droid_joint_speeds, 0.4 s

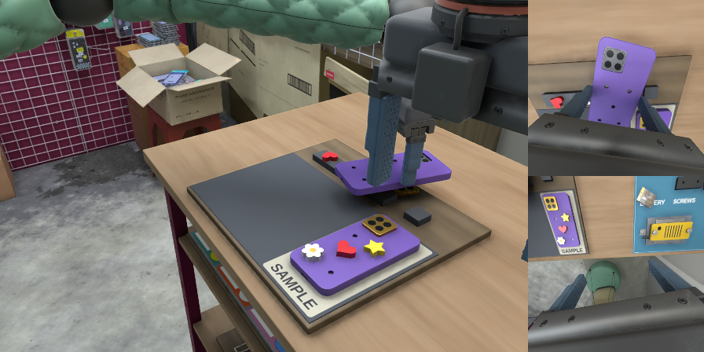R joints -17 134 26 119 128 -73 41, 615 -334 244, 0 0 -100, 0 -100 0, 110. L joints 103 10 -103 72 105 -83 33, 895 -109 70, 0 0 -100, -43 -90 0, 81. Torso joints 541. Camera 352 -451 426, 54 66 -52, 76 -65 -3

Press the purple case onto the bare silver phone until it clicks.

[0.00, 0.00, 0.00, 0.00, 0.00, 0.00, 0.00, 0.00, 0.09, 0.24, -0.02, 0.56, -0.03, 0.08, 0.59, 0.54, -0.001]
